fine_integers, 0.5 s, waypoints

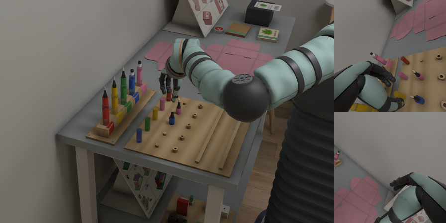R 419 -157 423, 0 0 -100, 100 0 0, 81, tips 13 -10 103, 18 89 104, 3 90 105. L 483 257 102, 1 0 -100, -82 57 -1, 34, tips 13 -16 104, 20 -62 106, 5 -63 105. Base. Camera -19 1213 765, 39 -73 -56, -87 -50 5
41860,-15651,42350,-22191,-22226,-3,8060,1261,-1033,10330,1784,8897,10428,339,8962,10529,48312,25714,10195,-14597,27711,-36,3385,1274,-1601,10433,2014,-6240,10550,521,-6253,10484,0,0,0

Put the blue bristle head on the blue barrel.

41900,-15649,42333,-22186,-22216,-10,8060,1258,-1031,10331,1785,8896,10429,337,8960,10529,47178,25461,6972,-14399,27924,-13,3371,1337,-1542,10423,2009,-6232,10552,517,-6239,10479,7,-6,1
